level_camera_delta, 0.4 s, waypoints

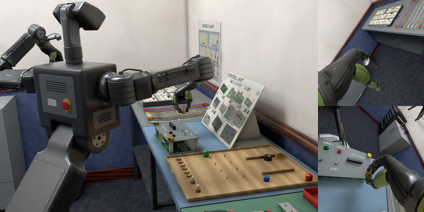R 91 443 1644, 1 100 1, -99 1 13, 18, tips 15 29 124, 24 62 126, 6 61 125, -11 43 56, -22 42 51. L -535 259 1852, 0 100 -1, -31 -1 -95, 96, tips 15 12 123, 21 -106 124, 4 -106 125, -13 -107 122, -28 -104 102. Base. Camera 579, -1 25 97, 100 5 0

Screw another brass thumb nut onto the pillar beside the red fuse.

R478527535500484499486t502513496i499492498m500496499r500500500l500500500 L500499499500500500500 B500500500
